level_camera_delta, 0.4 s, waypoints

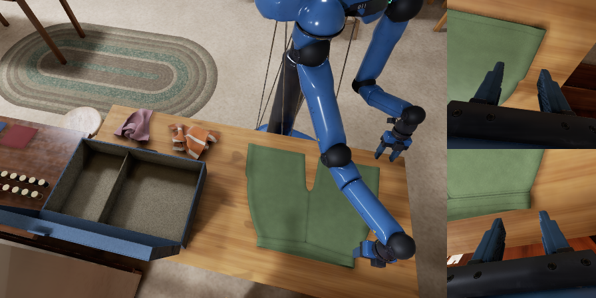R 492 1028 123, 0 100 0, 97 0 -23, 51. L 682 1034 523, -7 96 -28, 97 0 -22, 51. Base. Camera 1170, -1 88 48, 100 1 0

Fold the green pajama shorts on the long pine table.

R492586493500503500500 L503585491518505495500 B500500500
